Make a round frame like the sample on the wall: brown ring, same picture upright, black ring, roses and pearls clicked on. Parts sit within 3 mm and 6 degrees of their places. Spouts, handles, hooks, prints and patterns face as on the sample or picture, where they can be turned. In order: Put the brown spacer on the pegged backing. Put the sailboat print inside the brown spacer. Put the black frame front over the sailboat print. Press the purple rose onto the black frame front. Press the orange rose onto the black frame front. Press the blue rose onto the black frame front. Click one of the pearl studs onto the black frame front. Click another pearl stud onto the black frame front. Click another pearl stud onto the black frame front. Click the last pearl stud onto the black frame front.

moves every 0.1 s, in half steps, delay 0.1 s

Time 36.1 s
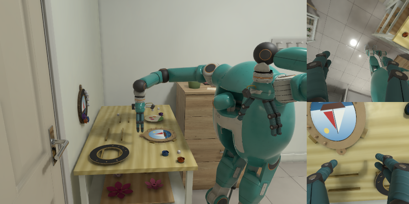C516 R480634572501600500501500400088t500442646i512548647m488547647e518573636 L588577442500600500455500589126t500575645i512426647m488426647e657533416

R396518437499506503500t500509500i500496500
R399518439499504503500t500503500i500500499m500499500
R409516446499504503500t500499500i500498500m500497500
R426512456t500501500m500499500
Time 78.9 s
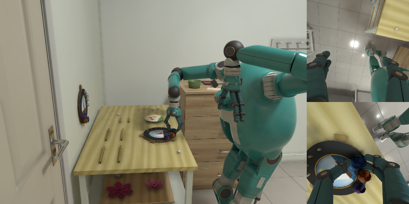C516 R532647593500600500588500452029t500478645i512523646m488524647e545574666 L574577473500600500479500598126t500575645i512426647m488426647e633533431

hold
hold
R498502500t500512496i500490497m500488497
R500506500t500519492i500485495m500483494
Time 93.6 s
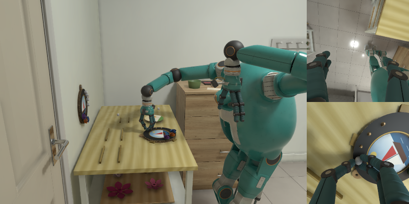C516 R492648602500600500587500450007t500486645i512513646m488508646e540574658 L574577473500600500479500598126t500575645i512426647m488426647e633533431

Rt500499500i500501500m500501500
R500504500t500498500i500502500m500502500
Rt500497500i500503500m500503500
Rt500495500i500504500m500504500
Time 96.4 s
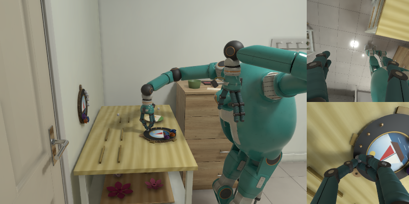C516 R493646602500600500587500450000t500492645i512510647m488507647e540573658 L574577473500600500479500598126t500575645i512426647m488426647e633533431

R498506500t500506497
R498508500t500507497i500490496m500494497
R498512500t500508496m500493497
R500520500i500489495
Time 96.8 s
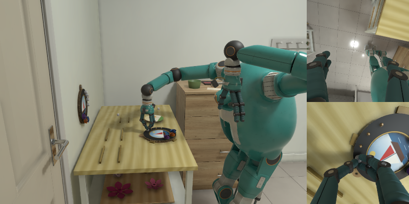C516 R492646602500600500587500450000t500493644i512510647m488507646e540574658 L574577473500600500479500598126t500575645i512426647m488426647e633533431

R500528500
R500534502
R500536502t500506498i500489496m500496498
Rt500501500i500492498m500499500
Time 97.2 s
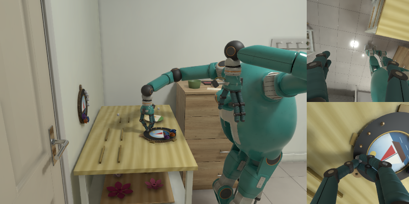C516 R492647602500600500587500450000t500494643i512511647m488505645e540574658 L574577473500600500479500598126t500575645i512426647m488426647e633533431

hold
hold
hold
R500524502
R500514502
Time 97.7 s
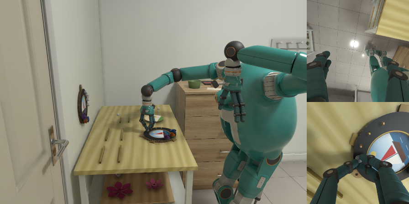C516 R492647602500600500587500450000t500493643i512511647m488505645e540574658 L574577473501600500479500598126t500575645i512426647m488426647e633533431

R500506500
R500498500
R500498500t500503500
hold
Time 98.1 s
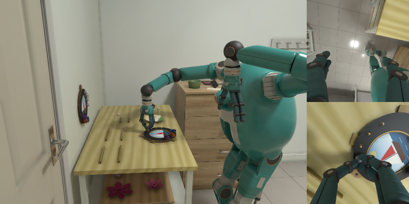C516 R492647602500600500587500450000t500492644i512510647m488505645e540574658 L574577473501600500479500598126t500575645i512426647m488426647e633533431

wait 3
Rt500501500i500496499
Rt500499500i500499500m500499500
Rt500498500i500502500m500502500
Rt500497500i500503500m500503500
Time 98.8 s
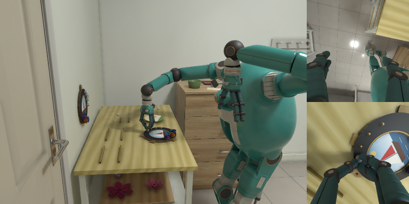C516 R492646602500600500587500450000t500492644i512511648m488505646e540574658 L574577473500600500479500598126t500575645i512426647m488426647e633533431

Rt500496500i500504500m500505500
Rt500492500i500509499m500511500
Rt500492501m500511501
Ri500504499m500508501
Rt500496501
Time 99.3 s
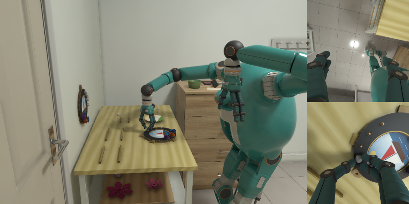C516 R492646602500600500587500450014t500485645i512518647m488514646e540574658 L574577473500600500479500598126t500575645i512426647m488426647e633533431

Ri500499500
R500504500
R500508500
R500512502
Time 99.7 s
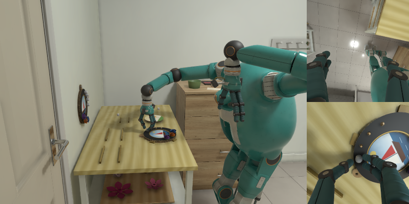C516 R492647602500600500587500450020t500481645i512519647m488518647e540574658 L574577473500600500479500598126t500575645i512426647m488426647e633533431

R500514502
R502512500
hold
hold
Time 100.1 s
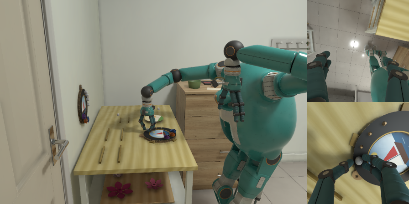C516 R492649602500600500587500450020t500481645i512518647m488518647e540575658 L574577473500600500479500598126t500575645i512426647m488426647e633533431

hold
Rt500505500i500495500m500495500
hold
Rt500505500i500495500
Rt500505500i500495500m500495500
Rt500500499i500495500m500495500
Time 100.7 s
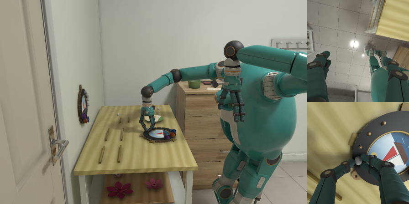C516 R493649602500600500587500450012t500485646i512514647m488514646e540575658 L574577473500600500479500598126t500575645i512426647m488426647e633533431

Rt500499500i500500499m500495500
Ri500501500m500495500
Rt500506498i500497499m500498499
Rt500511496i500493498m500496498
Rt500514495i500490497m500494497
Rt500512495m500493497
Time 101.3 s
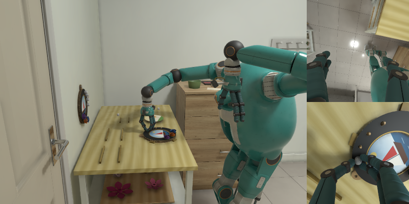C516 R493649602500600500587500450008t500486645i512513646m488509646e540575658 L574577473500600500479500598126t500575645i512426647m488426647e633533431

hold
R500502500t500510496
R500498500
hold
R498498500t500509497i500492497m500494498
hold
hold
Rm500494497
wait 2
R500496500t500510496i500490496m500493497
R500494500
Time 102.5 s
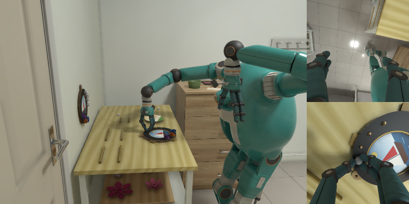C516 R492649602500600500587500450007t500487646i512513647m488510646e540575658 L574577473500600500479500598126t500575645i512426647m488426647e633533431

R500494500
hold
hold
hold
R502506500t500505498i500495498m500496499
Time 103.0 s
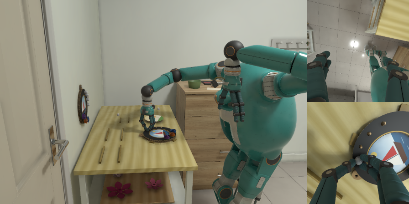C516 R492648602500600500587500450007t500487646i512513647m488510646e540575658 L574577473500600500479500598126t500575645i512426647m488426647e633533431

R502510500t500499500i500499500m500499500
Rt500498500i500501500m500502500
R502504500t500498500i500503500m500503500
Rt500497500i500504500m500504500
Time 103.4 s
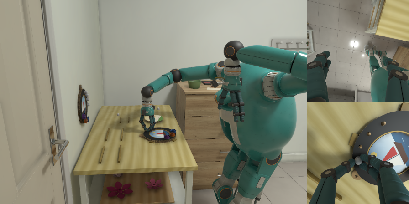C516 R493649602500600500587500450010t500485646i512514647m488511647e540575658 L574577473500600500479500598126t500575645i512426647m488426647e633533431

Rt500493500i500509500m500509500
Rt500487500i500516500m500517500
Rt500490500i500517500m500518500
Ri500514500m500515500
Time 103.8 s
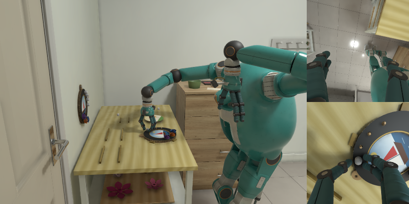C516 R493649602500600500587500450030t500475646i512523646m488522646e540575658 L574577473500600500479500598126t500575645i512426647m488426647e633533431

R500500500i500509500m500510500
R500490500i500500501
R500474500i500495500m500498500e499480504
R499454504500502500500i500494500m500494500
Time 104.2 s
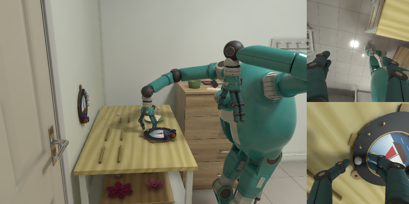C516 R493648602500600500587500450044t500472646i512533647m488533646e540575658 L573577473500600500479500598126t500575645i512426647m488426647e633533431

R502442516500506500500i500495500
R505448544500516500500
R506464573500526500500
R506482596500534500500
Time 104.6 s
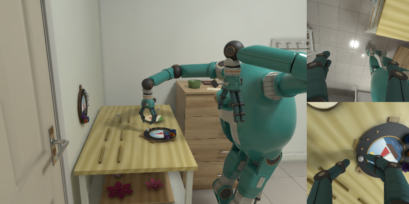C516 R493637608500600500582500443038t500472646i512527647m488528646e542569663 L574577473500600500479500598126t500575645i512426647m488426647e633533431

R508496610500538500500
R510504613500540500500
R511508615500542500500e550478559
R509510615500542500500e548476552
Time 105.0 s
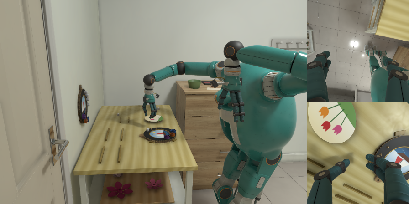C516 R495636631500600500563500422038t500472646i512526647m488527646e551565677 L574577473500600500479500598126t500575645i512426647m488426647e633533431

R510510617500542498500
R509510615500542498500
R508508618500542500500
R509508615500542502500
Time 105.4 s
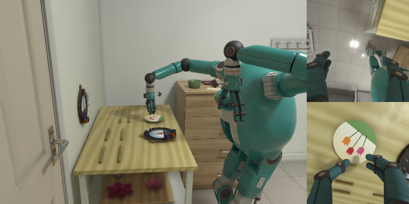C516 R497638657501600500535500406038t500472646i512526647m488527646e561561687 L574577473500600500479500598126t500575645i512426647m488426647e633533431

R509508615500542500500
R507508616500542500500
R509508613500540500500
R509508613500540500500
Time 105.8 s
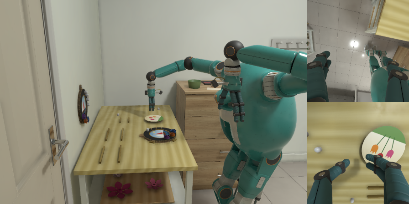C516 R499640682500600500505500400038t500472646i512526647m488527646e569559692 L574577473500600500479500598126t500575645i512426647m488426647e633533431

R508508610500540500500
R507508593502534500500e504502501
R505506577502528501500
R504502555500520502500
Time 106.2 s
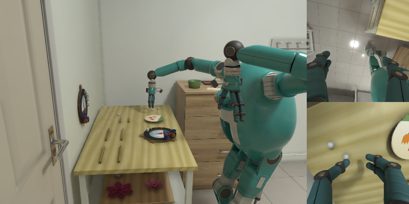C516 R501642704500600500478500403038t500472646i512526647m488527646e571559694 L574577473500600500479500598126t500575645i512426647m488426647e633533431

R503502534500512500500
R502502516500506500500
hold
R500500502502500500500
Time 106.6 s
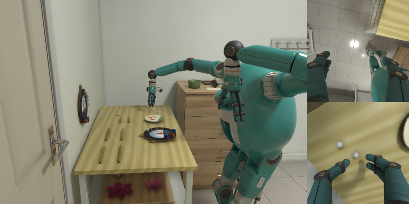C516 R501642710500600499469499405038t500472646i512526647m488527646e571561694 L574577473500600500479500598126t500575645i512426647m488426647e633533431

hold
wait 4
R498498499
hold
hold
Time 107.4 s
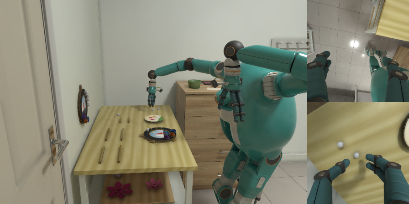C516 R501642710500600500470500405038t500472646i512526647m488527646e571560694 L574577473500600500479500598126t500575645i512426647m488426647e633533431

hold
R501514506t500506500i500495500m500496501
R502528510
R502536508t500506499i500495500m500495500
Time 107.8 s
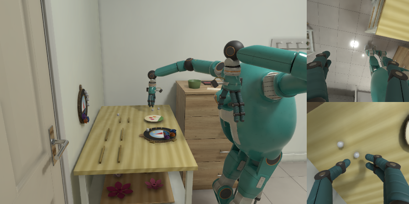C516 R501644711500600500470500405033t500475646i512524647m488526647e571561693 L574577473500600500479500598126t500575645i512426647m488426647e633533431

R500538506t500502499i500499499m500498499
R499534504t500505498i500496499m500496499
R500526502t500501500i500499500m500497500
R500514500t500502500i500498500m500498500
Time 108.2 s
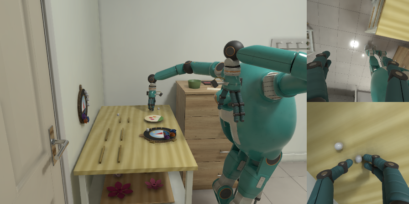C516 R502651712500600500470500405024t500480645i512520646m488521646e569566692 L574577473500600500479500598126t500575645i512426647m488426647e633533431

R500504500t500505499i500496499m500496499
Rt500499500i500500501m500499500
Rt500497501i500501501m500500501
Rt500502501i500498501m500498501
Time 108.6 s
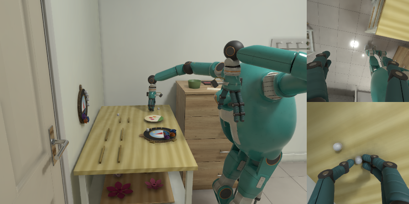C516 R502652712500600500470500405020t500482645i512519646m488519646e569567692 L574577473500600500479500598126t500575645i512426647m488426647e633533431

Rt500503501i500495500m500496500
Rt500505500i500494500m500495500
Rt500505500i500494500m500495500
Rt500505500i500494500m500495500
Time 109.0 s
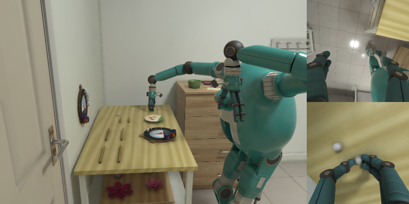C516 R502652712500600500470500405014t500484646i512515647m488515647e569567692 L574577473500600500479500598126t500575645i512426647m488426647e633533431

Rt500499500i500499500m500495500
Rt500499500m500495500
Rm500495500
Rm500495500
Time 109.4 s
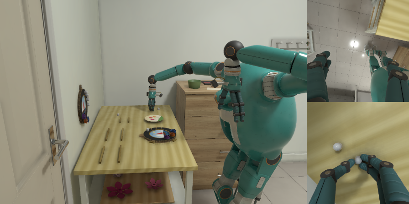C516 R502652712500600500470500405011t500484646i512514647m488510647e569567692 L574577473500600500479500598126t500575645i512426647m488426647e633533431

Rt500503499i500497499m500499499
Rt500507497i500494498m500497498
Rt500511496i500491497m500495497
Rm500493497
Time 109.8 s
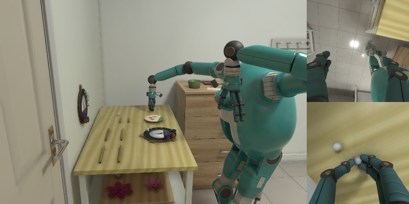C516 R502652712500600500470500405008t500485645i512513647m488508646e569567692 L574577473500600500479500598126t500575645i512426647m488426647e633533431

Rt500507497i500493497m500495498
hold
hold
R500488500
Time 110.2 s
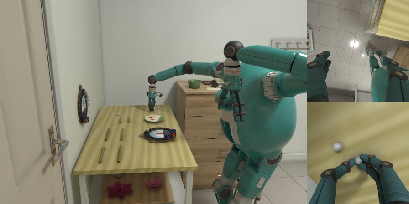C516 R502652712500600500470500405007t500486645i512513647m488508646e569567692 L574577473500600500479500598126t500575645i512426647m488426647e633533431

R500474500500502500500
R499454496500504500500
R500442485500508500500
R500446459500524500500
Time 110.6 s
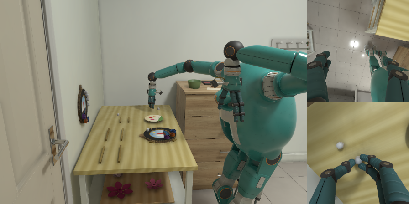C516 R501645711500600500468500405007t500486645i512513647m488508646e570564693 L574577473500600500479500598126t500575645i512426647m488426647e633533431

R499460430500542500500
R499476407500556500500e504466501
R499488393498564499500e497478497
R497496385498570499500
